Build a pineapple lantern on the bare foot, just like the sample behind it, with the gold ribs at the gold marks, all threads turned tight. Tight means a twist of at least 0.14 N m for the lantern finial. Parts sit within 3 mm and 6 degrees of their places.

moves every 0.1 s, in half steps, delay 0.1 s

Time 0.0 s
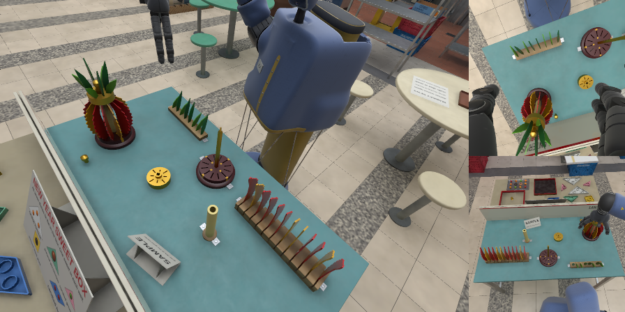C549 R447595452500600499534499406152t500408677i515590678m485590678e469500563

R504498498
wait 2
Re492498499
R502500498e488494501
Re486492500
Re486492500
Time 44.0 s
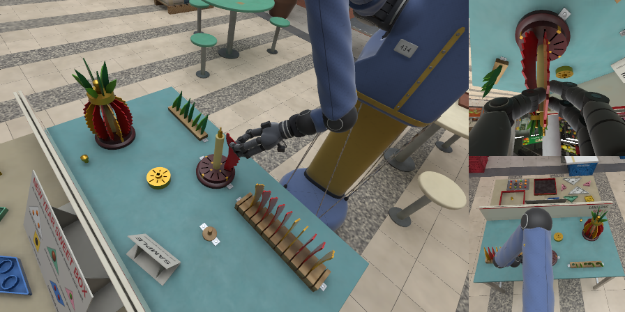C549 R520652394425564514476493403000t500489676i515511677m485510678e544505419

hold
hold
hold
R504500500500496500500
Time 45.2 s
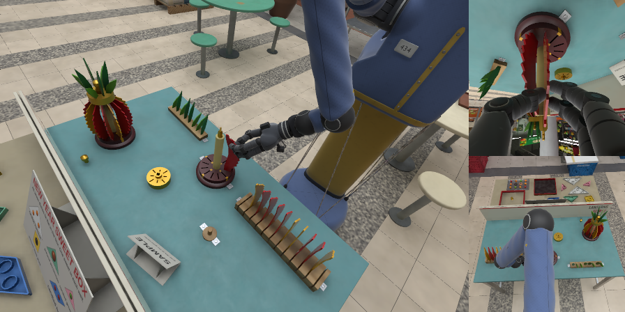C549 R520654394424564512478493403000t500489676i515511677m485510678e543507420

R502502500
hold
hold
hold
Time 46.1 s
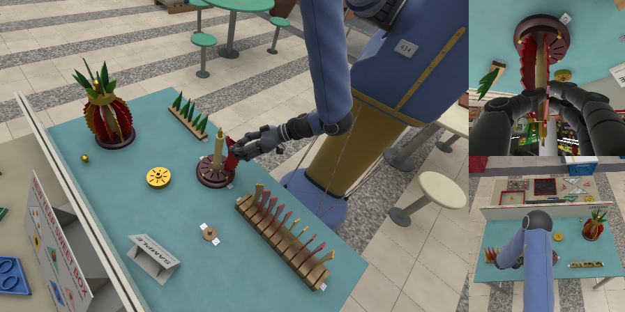C549 R520658394424564512479493403000t500489676i515511677m485510678e542512418

R502506500
hold
R504498500
hold
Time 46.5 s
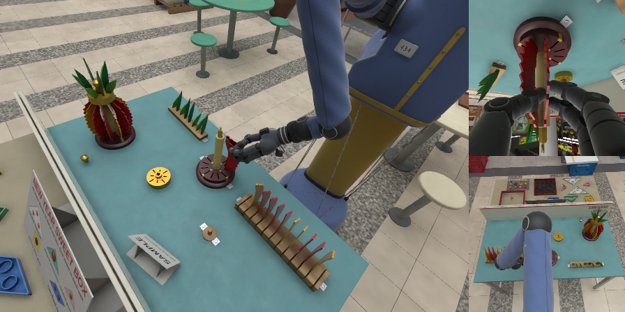C549 R520659394424563512478493403000t500489676i515511677m485510678e542513417

hold
Rt500495500i500504500m500504500
Rt500495499
hold
Rt500496500i500504500m500504500
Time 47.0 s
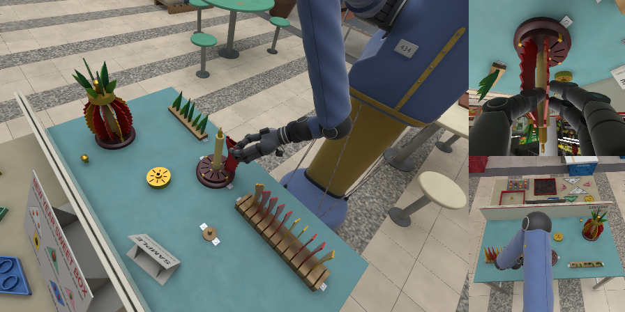C549 R520659394424563512478493403004t500486676i515513677m485512677e542513417

Rt500499500i500501500m500502500
Rt500500501i500500501
Rm500499501
hold
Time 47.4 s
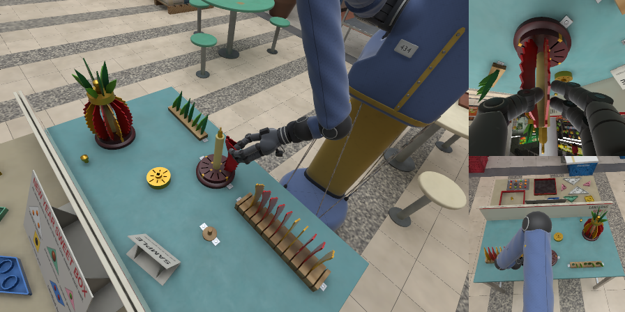C549 R520659394424563512478493403009t500483676i515515678m485515678e542513417

hold
hold
hold
hold
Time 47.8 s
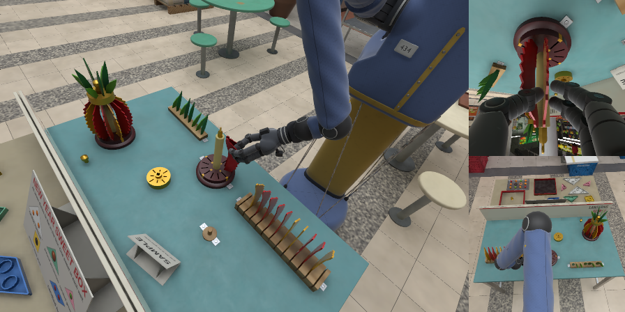C549 R520659394424563512478493403008t500484677i515515678m485514678e542513417

R521482496t500498500i500502500m500502500
R538470486500498500500e530470479
R554468466500492500500e551466461
R566476445504486498500e566466447
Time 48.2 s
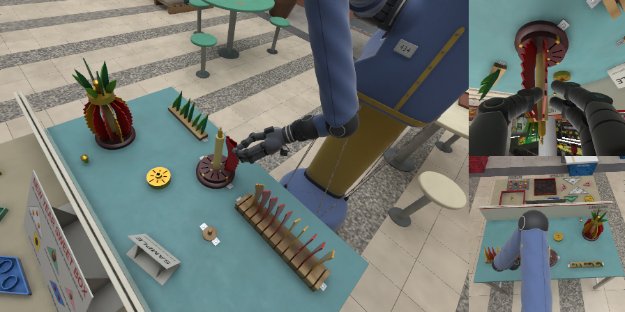C549 R526655390423563510481493402012t500482677i515516678m485516678e549508413

R574486430506482497500e575470442
R577492420504478496500e566484449
R578496418504476496500e551498459
R578496418506476497500e544502463
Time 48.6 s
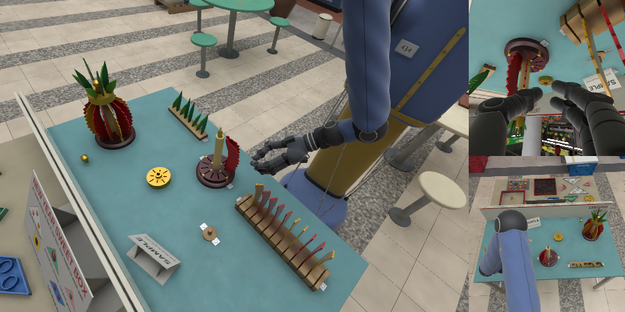C549 R540654376424565502494497400012t500482677i515517678m485516679e561504403

R578494418506476497500e546502465
R580494416506476497500e548502465
R580494416506474497500e548504467
R580496416504474498500e546504469
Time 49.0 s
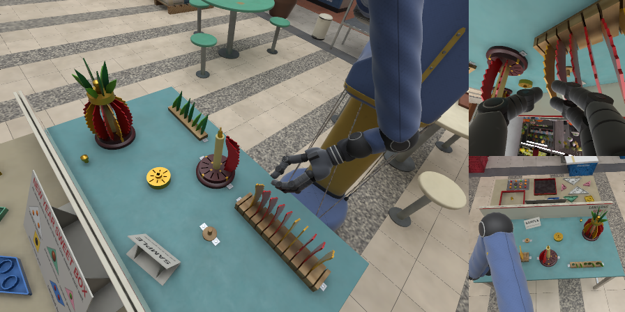C549 R557653357426567493512502401012t500482677i515517678m485516679e572504395

R578496418504476498500e546506471
R578496418506476499500e547506471
R578494416506474499500e539512474
R580496416506474501500e527522477
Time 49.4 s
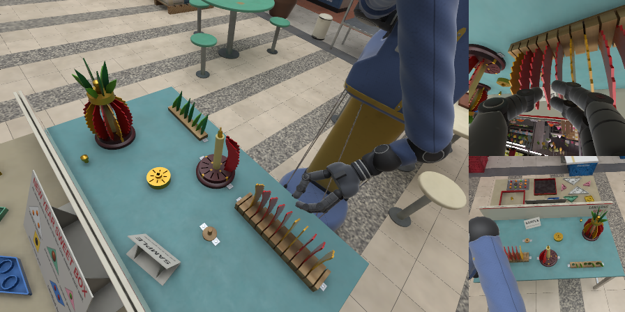C549 R575652337429568482532507405012t500482677i515517678m485516679e586505386

R580496418506474501500e531520477
R578496418506474501500e541514476
R576496416506474501500e547512475
R571502421504476500500e543516477
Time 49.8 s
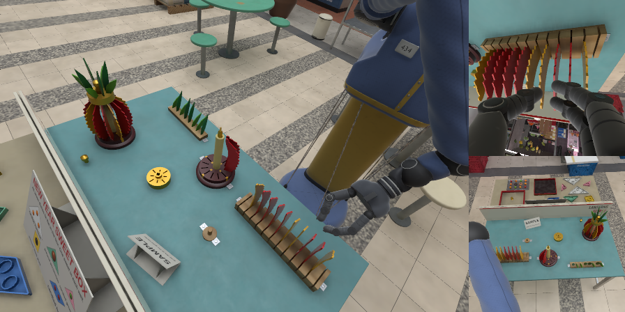C549 R591652319433569473548513413012t500482677i515517678m485516679e595508381

R541520436502484500500e514538481
R509536457500490500500e473566489
R494530479e464556496
R494510497e480526500
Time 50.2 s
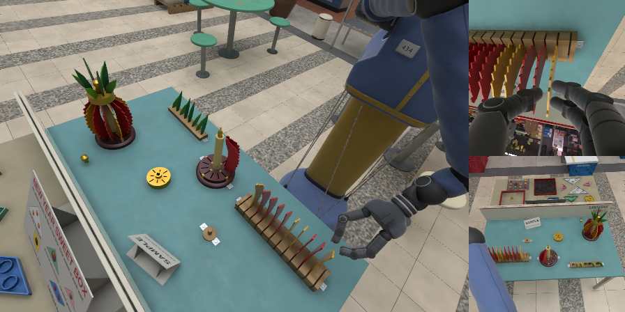C549 R596658308435569469555514418012t500482677i515517678m485516679e595517378

hold
hold
hold
hold
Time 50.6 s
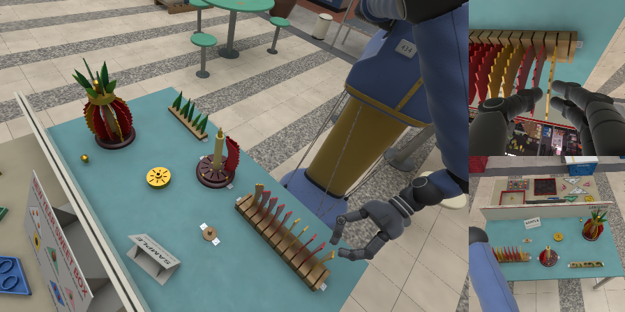C549 R596658309435569468555514418012t500482677i515517678m485516679e594517378

hold
hold
R500498502
R500498504
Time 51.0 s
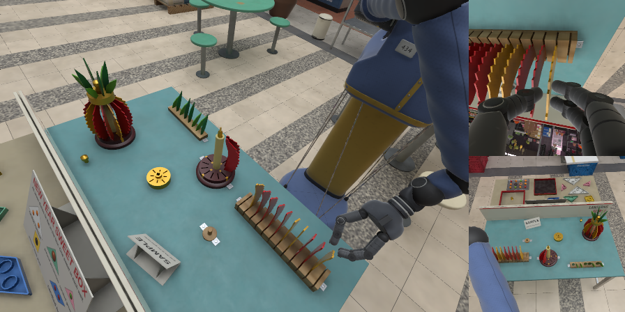C549 R596658308435569468555514418012t500482677i515517678m485516679e594517378

hold
hold
hold
R495502491
R490506483
